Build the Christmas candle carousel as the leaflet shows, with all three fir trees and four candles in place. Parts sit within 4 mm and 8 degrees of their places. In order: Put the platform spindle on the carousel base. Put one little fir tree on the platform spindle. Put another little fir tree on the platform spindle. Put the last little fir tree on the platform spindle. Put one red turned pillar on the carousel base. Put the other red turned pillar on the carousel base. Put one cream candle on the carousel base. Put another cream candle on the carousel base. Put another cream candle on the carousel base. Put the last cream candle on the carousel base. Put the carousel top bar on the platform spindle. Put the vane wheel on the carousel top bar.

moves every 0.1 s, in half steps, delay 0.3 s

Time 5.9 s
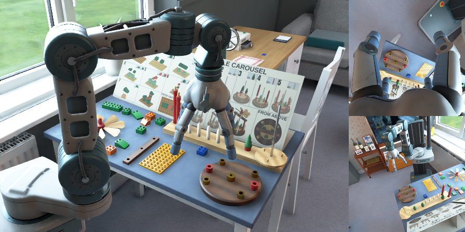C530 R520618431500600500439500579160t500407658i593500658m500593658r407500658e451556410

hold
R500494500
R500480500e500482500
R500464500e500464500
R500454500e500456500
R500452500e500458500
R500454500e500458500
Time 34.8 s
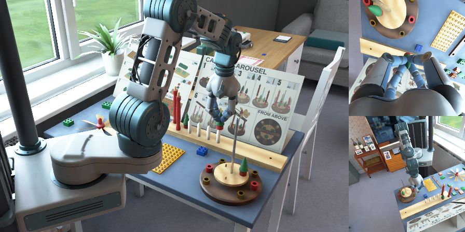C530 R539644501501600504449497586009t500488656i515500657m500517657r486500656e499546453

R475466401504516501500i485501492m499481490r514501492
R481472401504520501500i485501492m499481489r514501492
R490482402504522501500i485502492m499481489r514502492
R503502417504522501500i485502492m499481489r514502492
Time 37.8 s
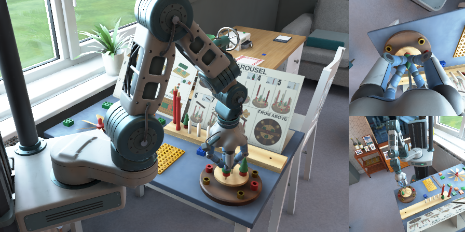C530 R541662460507599514499486599009t500488657i515500657m500517657r486500656e495542428

R500510500t499507496i492503496m498484491r509503495
R501510497t499507496i492503496m497484491r509503495
R503510497t499507496i492503496m497484491r509503495
R503508497t499507496i492503496m497484491r509503496
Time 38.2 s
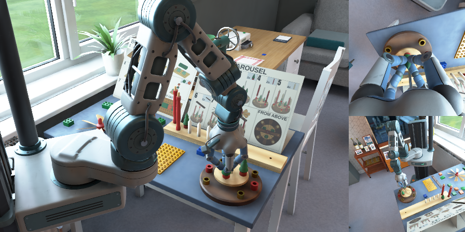C530 R541664460507599514499486599009t500488656i515500657m500517657r486500656e497543428

R502506499t499507496i492503496m497484491r509503496
Rt500504498i496501498m499492496r505501498
Rt500500501i501500500m500501500r500500499
Rt500498500i502500500m500502500r498500500
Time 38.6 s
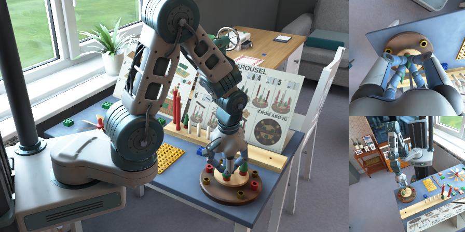C530 R542666459507599514499486599009t500488656i515500657m500516657r486500656e499544429

Rt500496500i504500500m500504500r496500500
Rt500492500i506500500m500505500r494500500
Rt500492501m500505500r494500501
Rm500502500
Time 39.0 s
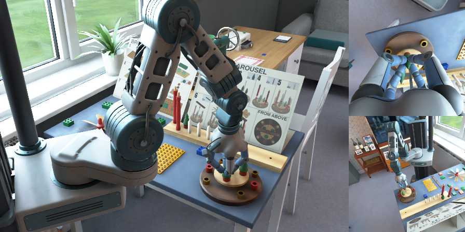C530 R542666459507599514499486599013t500486657i517500657m500519657r484500656e499544429

hold
Rm500499500
hold
hold
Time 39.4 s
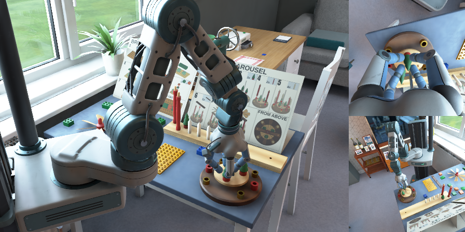C530 R542666459507599514499486599026t500478657i522500657m500523657r479500657e499544429

R500474500t500497500i503500500m500503500r496500500
R498450501
R486444502
R473450507499502503500
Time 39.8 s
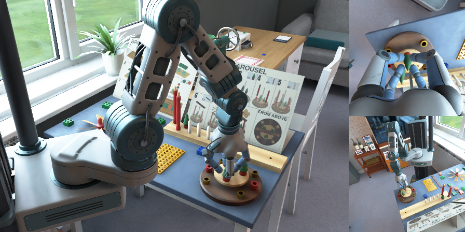C530 R542665459507599514499486599026t500478657i523500657m500523657r478500657e499544429

R449446516499504504500
R430438524500506506500e433492461
R431438541499508509500e452496467
R447442557498512513500e477500493
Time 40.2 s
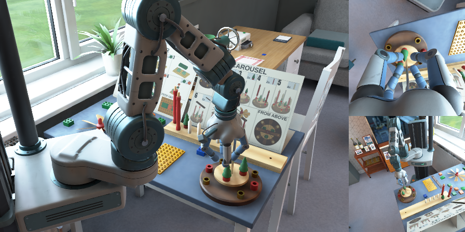C530 R538654460507599514500486599031t500475657i525500657m500526657r474500657e489541425

R468450584499514517500
R486458601500516519500
R502466606500518519500
R510472610500518519500
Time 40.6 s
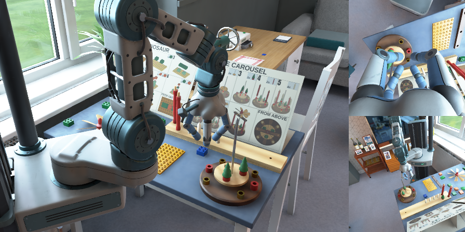C530 R524641470501599513508487599032t500475657i526500657m500526657r474500657e478539419

R513476611500518519500
R511476612502518518500
R506476611503516516500
R502476611504514513500
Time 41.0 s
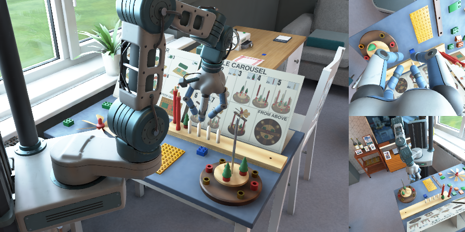C530 R524633493490599513523490597032t500475657i526500657m500526657r474500657e486540433

R495476611504512511500
R489478609504512511500
R483484606503510510500
R482496600505508509500
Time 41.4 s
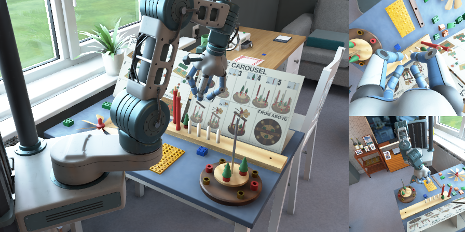C530 R525628517481597515535493593032t500475657i526500657m500526657r474500657e496544451

R480526588504506507500
R481554571504506505500
R481580552504506505500
R482600537
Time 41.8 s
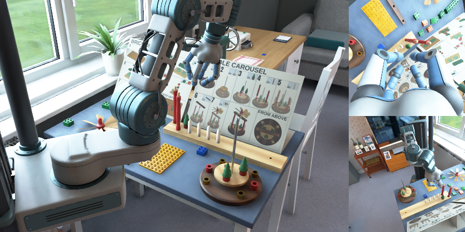C530 R521625539475595518542494591032t500475657i526500657m500526657r474500657e502549469

R486610521503502501500
R488606510
R492586501
R495562497
